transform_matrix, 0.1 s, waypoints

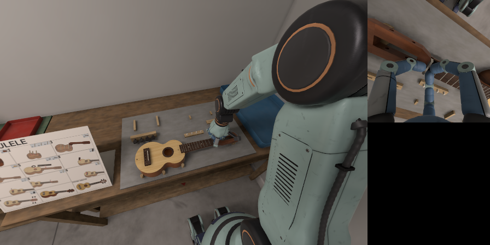R 366 -66 74, 1 -2 -100, 0 100 -2, 8, tips 0 -15 133, 9 7 132, -9 7 132. Base. Camera 48 190 667, 62 -16 -77, -26 -97 0
matrix: -1.000 0.004 0.006 0.366 0.004 1.000 -0.020 -0.066 -0.006 -0.020 -1.000 0.074; gripper: 0.008; thumb: 0.000 -0.015 0.133; index: 0.009 0.007 0.132; middle: -0.009 0.007 0.132
base: 0.000 0.000 0.000

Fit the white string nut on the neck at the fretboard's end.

matrix: -1.000 0.004 0.006 0.366 0.004 1.000 -0.020 -0.065 -0.006 -0.020 -1.000 0.075; gripper: 0.016; thumb: 0.000 -0.016 0.132; index: 0.013 0.008 0.132; middle: -0.016 0.009 0.132
base: 0.000 0.000 0.001
